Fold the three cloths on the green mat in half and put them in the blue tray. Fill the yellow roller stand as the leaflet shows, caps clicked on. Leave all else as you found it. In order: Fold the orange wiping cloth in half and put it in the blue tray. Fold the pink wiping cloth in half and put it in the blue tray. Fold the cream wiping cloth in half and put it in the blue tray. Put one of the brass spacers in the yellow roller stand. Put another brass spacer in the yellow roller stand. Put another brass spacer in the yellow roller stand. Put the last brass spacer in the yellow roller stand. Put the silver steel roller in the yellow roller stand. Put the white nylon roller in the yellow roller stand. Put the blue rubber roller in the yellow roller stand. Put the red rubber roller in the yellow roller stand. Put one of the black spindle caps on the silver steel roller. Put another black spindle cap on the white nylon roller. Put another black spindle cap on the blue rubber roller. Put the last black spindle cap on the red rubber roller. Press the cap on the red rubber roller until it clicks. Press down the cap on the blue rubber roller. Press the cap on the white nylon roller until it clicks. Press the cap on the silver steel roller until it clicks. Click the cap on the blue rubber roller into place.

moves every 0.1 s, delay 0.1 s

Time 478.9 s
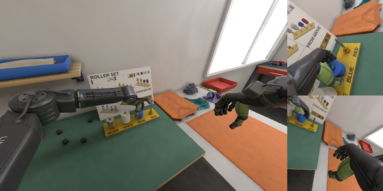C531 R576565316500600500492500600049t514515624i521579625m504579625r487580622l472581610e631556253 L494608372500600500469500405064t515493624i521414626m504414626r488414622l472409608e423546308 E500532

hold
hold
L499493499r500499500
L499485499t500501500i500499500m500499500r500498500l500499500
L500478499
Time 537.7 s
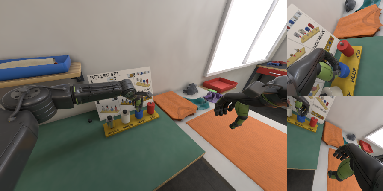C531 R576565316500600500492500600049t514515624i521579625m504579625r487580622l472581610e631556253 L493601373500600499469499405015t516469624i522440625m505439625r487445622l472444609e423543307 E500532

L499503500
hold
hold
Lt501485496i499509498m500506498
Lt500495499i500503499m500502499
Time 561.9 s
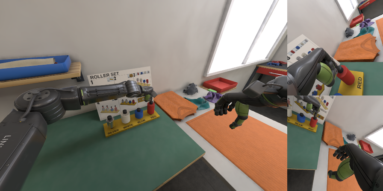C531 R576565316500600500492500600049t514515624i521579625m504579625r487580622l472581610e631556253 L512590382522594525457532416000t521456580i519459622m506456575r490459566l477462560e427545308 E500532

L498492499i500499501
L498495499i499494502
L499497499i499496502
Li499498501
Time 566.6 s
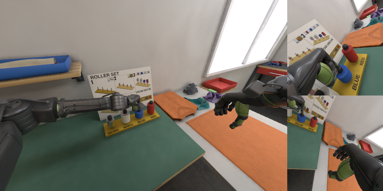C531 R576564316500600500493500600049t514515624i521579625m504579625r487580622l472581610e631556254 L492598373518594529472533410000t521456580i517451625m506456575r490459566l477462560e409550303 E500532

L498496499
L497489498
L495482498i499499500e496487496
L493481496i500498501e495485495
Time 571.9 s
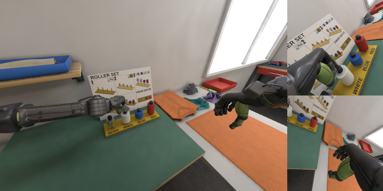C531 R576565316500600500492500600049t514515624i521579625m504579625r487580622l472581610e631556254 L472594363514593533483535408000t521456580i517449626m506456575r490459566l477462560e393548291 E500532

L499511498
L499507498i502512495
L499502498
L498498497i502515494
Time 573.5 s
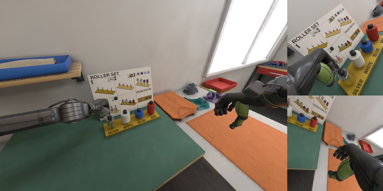C531 R576565316500600500492500600049t514515624i521579625m504579625r487580622l472581610e632556254 L452593353510594532493532406000t521456580i517452624m506456575r490459566l477462560e379549275 E500532

L499504499
hold
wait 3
L500501500
L501501500
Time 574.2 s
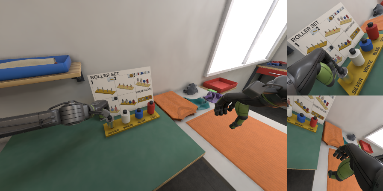C531 R576565316500600500492500600049t514515624i521579625m504579625r487580622l472581610e632556254 L452594352510594532493532406000t521456580i517452624m506456575r490459566l477462560e379550275 E500532

hold
L500501500
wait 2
L500502499
hold
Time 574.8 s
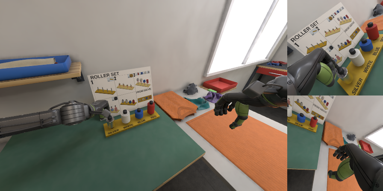C531 R576565316500600500492500600049t514515624i521579625m504579625r487580622l472581610e632556254 L452594353510594532493532406000t521456580i517452624m506456575r490459566l477462560e379550275 E500532

L500503498
L500504498e502497501
L500504498
L500504499i499497501
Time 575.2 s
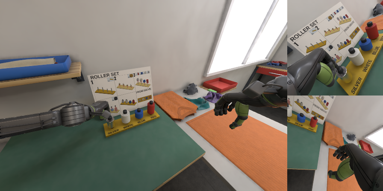C531 R576565316500600500492500600049t514515624i521579625m504579625r487580622l472581610e632556254 L452595352510594532493533406000t521456580i517452624m506456575r490459566l477462560e379549275 E500532

L500505499i499497501
L499507499
L499508499
L499509499
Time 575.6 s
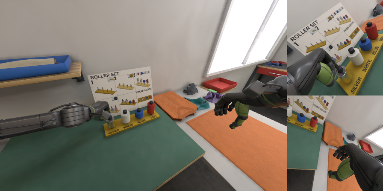C531 R576565316500600500492500600049t514515624i521579625m504579625r487580622l472581610e631556254 L452595352510594533493533406000t521456580i517449625m506456575r490459566l477462560e379550275 E500532

L499511499
L499512499
L499513499i500501500
L499514500
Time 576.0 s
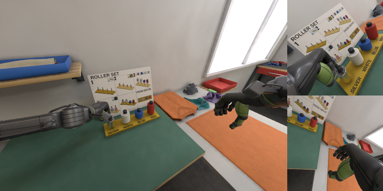C531 R576565316500600500492500600049t514515624i521579625m504579625r487580622l472581610e631556254 L452596352511594534493534406000t521456580i517448626m506456575r490459566l477462560e379550275 E500532

L499515500i501503499
L499516500i501507498
L499517499
hold
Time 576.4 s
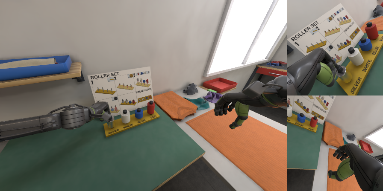C531 R576565316500600500492500600049t514515624i521579625m504579625r487580622l472581610e631556254 L452596352511593534493535407000t521456580i517449625m506456575r490459566l477462560e379551275 E500532

Li501508497
hold
Li502509496
Li501508497
hold
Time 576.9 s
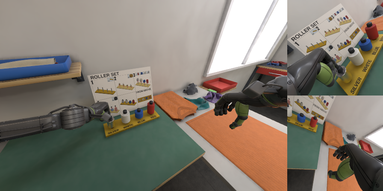C531 R576565316500600500492500600049t514515624i521579625m504579625r487580622l472581610e631556254 L452596352511593535493535407000t521456580i517449625m506456575r490459566l477462560e379551275 E500532

Li502509497
hold
L499517498i502510496
L500517497496500501500
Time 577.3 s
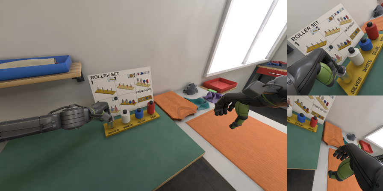C531 R576565316500600500492500600049t514515624i521579625m504579625r487580622l472581610e631556254 L452596352511593535493535407000t521456580i517449625m506456575r490459566l477462560e379551275 E500532

Li501511495
L500517497i501510496
Li502512495
L499517497i503514494
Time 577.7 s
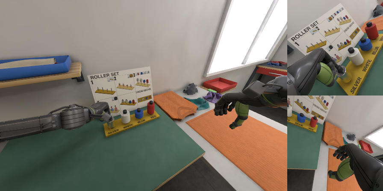C531 R576565316500600500492500600049t514515624i521579625m504579625r487580622l472581610e631556254 L452596352510593534493535407000t521456580i517448626m506456575r490459566l477462560e379551275 E500532

Li503516494
hold
Li500514494
Li499515493
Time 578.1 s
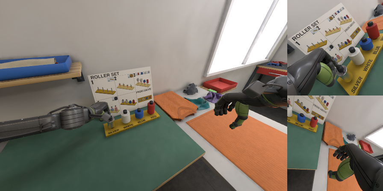C531 R576565316500600500492500600049t514515624i521579625m504579625r487580622l472581610e632556254 L452596352510593534493535407000t521456580i520451625m506456575r490459566l477462560e379551275 E500532

Li500514493
Li501515493
L502516497
L501515498i501513494
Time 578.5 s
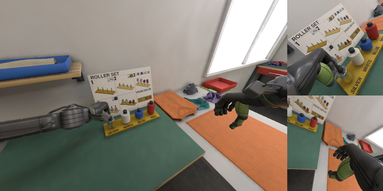C531 R576565316500600500492500600049t514515624i521579625m504579625r487580622l472581610e631556254 L452596352510593534493535407000t521456580i518452624m506456575r490459566l477462560e379550275 E500532

L499512499i503515493
L498509499
L498505499
L499502498
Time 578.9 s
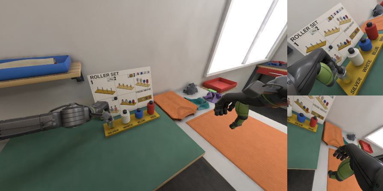C531 R576565316500600500492500600049t514515624i521579625m504579625r487580622l472581610e631556254 L452595352510594532493533406000t521456580i518459622m506456575r490459566l477462560e379550275 E500532

L500497498499499500500
L500492500500498500500i500499501
L501492501498498501500i499493503
L501495501496498501500i499493503
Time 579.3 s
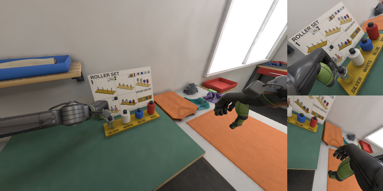C531 R576565316500600500492500600049t514515624i521579625m504579625r487580622l472581610e632556254 L452593352509595530495531405000t521457580i519460621m506456575r490459566l477462560e380548276 E500532

L501497502493498502500
L501497503490498503500i499496502
L502498503486498503500
L503499503484498504500i499497501e517482516
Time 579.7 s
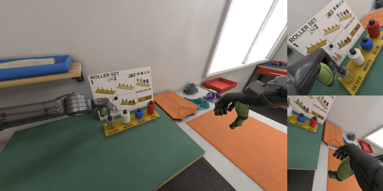C531 R576565316500600500492500600049t514515624i521579625m504579625r487580622l472581610e632556254 L453592352505599516497516401000t521456580i518454624m506456575r490459566l477462560e384544281 E500532

L503499503486498504500
L502499502490499503500
L500500500495500501500
hold
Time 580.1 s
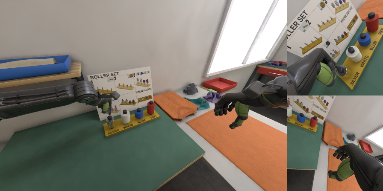C531 R576565316500600500492500600049t514515624i521579625m504579625r487580622l472581610e631556253 L453592352500600500498500400000t521456580i518454624m506456575r490459566l477462560e389540285 E500532

hold
hold
hold
Lt500499507i499490503m500500504r500501501
Lt498506527i498474505m499498520r500502513l501501505
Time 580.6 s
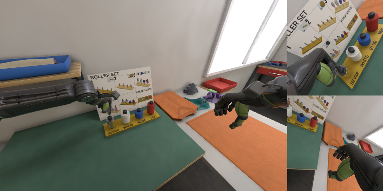C531 R576565316500600500492500600049t514515624i521579625m504579625r487580622l472581610e632556253 L453592352500600500498500400000t521456582i517452625m506456576r490460567l477462560e389540285 E500532

Lt496530542i501454503m498478541r499491538l501499527
Lt495553533i504454498m498445543r497454552l497474546
Lt497547515i505470497m499448527r498436538l493445538
Li503483496m500462507r499454515l493443515
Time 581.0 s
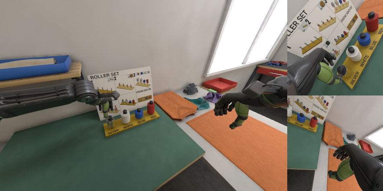C531 R576565316500600500492500600049t514515624i521579625m504579625r487580622l472581610e632556253 L453592352500600500498500400081t516503625i520403627m504410625r488420623l473436608e389540285 E500532

Lt499510498m500484500r500478499l498462496
Lr500489498l500483493
Ll501492496
Lt500493501i500505501m500506500r500505500l501501501
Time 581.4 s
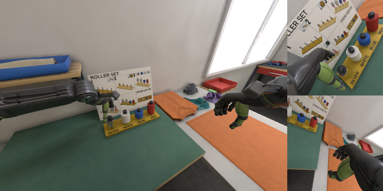C531 R576565316500600500492500600049t514515624i521579625m504579625r487580622l472581610e632556253 L453592352500600500498500400096t515512623i521395624m504394626r487394622l471397603e389540285 E500532

L500501500t500485501i500512501m500511500r500512500l501507504
Lt500485501i500514501m500511500r500511500
Lt500488500i500511500m500512500r500511500l500509504
L500501499t500487500i500511500m500512500r500511500l500510503
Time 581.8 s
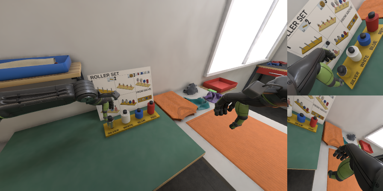C531 R576565316500600500492500600049t514515624i521579625m504579625r487580622l472581610e632556253 L453592353500600500498500400072t515496624i521410626m504408626r488408622l472405607e389540285 E500532

Lt500486500i500510500m500512500r500511500l500511502
Lt500488500i500511500m500512500r500512500l500513501
Lt500492500i500511500m500512500r500511500l500512500
Lt501491499i500505499m500503499r500506500l500506500
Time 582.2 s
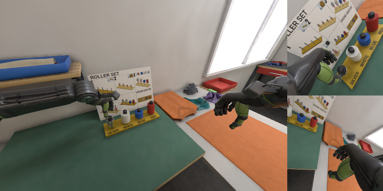C531 R576565316500600500492500600049t514515624i521579625m504579625r487580622l472581610e632556253 L453592353500600500498500400042t515481624i521424626m504424626r488424622l472422610e389540285 E500532

Lt500499500i500504500m500504500r500504500l500502500
Lt501491498i500508499m500504499l500501500
Lt502478494i500515497m500509498
Lt499502500i500499500m500501500
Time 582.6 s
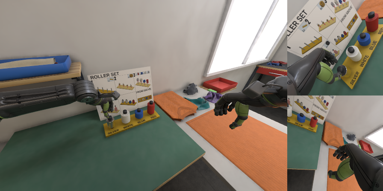C531 R576565316500600500492500600049t514515624i521579625m504579625r487580622l472581610e632556253 L453592353500600500498500400021t516469622i521434624m504430624r488427622l472425609e389540285 E500532

L499502500t499510502m500498501
hold
L500502499
L500503499
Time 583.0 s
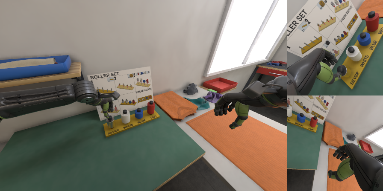C531 R576565316500600500492500600049t514515624i521579625m504579625r487580622l472581610e632556253 L453592353500600500498500400035t515478624i521428625m504428625r488427622l472425609e389540285 E500532

L500503499
L500503499
L500503499
L499504500
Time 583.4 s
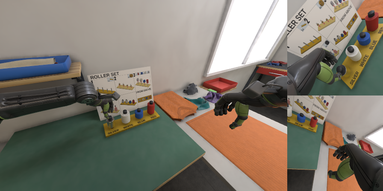C531 R576565316500600500492500600049t514515624i521579625m504579625r487580622l472581610e632556253 L453593353500600500498500400035t515478624i521428625m504428625r488427622l472425609e389540285 E500532

L499504500
L500504499
L500504499
L500504499
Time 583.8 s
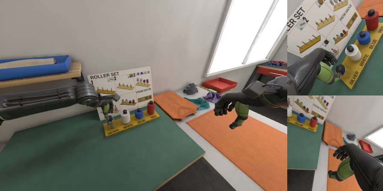C531 R576565316500600500492500600049t514515624i521579625m504579625r487580622l472581610e632556253 L453595353500600500498500400035t515478624i521428625m504428625r488427622l472425609e389541285 E500532

L500503500
L500503500
L500504500
L500505499
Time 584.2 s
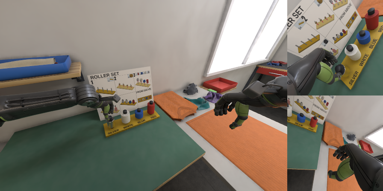C531 R576565316500600500492500600049t514515624i521579625m504579625r487580622l472581610e632556253 L453596353500600500498500400035t515478624i521428625m504428625r488427622l472425609e389542286 E500532

L500505499
L499505499
L499505499
L500506500
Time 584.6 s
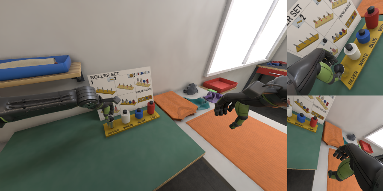C531 R576565316500600500492500600049t514515624i521579625m504579625r487580622l472581610e632556253 L453598352500600500498500400035t515478624i521428625m504428625r488427622l472425609e389543286 E500532

L500505500
L500503499
L499502499
hold
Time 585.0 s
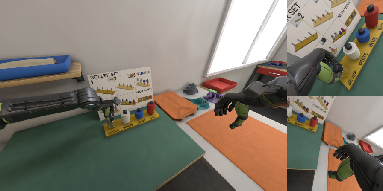C531 R576565316500600500492500600049t514515624i521579625m504579625r487580622l472581610e632556253 L453599353500600500498500400035t515478624i521428625m504428625r488427622l472425609e389543286 E500532

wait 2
Lt500495500i500505500m500505500r500506500l500505500
hold
Lt500495500i500505500m500505500r500506500l500505500
Lt500496500i500505500m500505500r500506500l500505500
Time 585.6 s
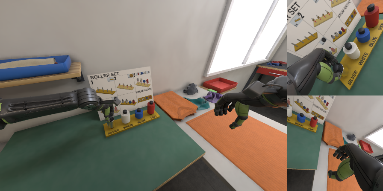C531 R576565316500600500492500600049t514515624i521579625m504579625r487580622l472581610e632556253 L453599353500600500498500400027t515474624i521432625m504433625r488433622l472429609e389543286 E500532

Lt500497500i500505500m500505500r500506500l500505500
Lt500497500i500505500m500505500r500506500l501506500
Lt500496500i500505500m500505500r500506500l501506500
Lt500498499i500501499m500501499r500503500l500505500
